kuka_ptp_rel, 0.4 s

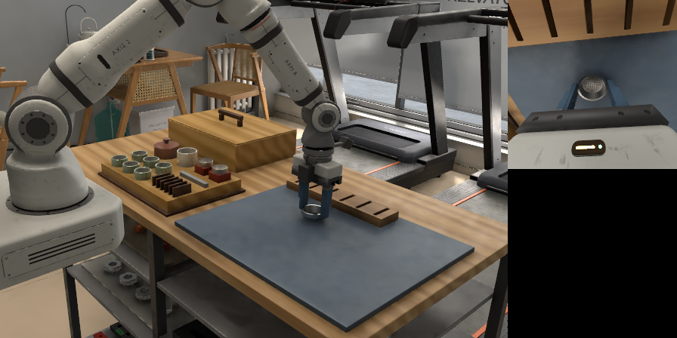R joints 29 45 98 0 38 -27, 554 -269 37, -1 0 -100, -3 -100 0, 55. Torso joints 504. Base. Camera -321 -987 554, 64 68 -35, 73 -68 2

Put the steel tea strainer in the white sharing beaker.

PTP_REL {A1 -2.18, A2 -6.96, A3 2.68, A4 0.00, A5 4.28, A6 2.19}
GRIP(50.2)
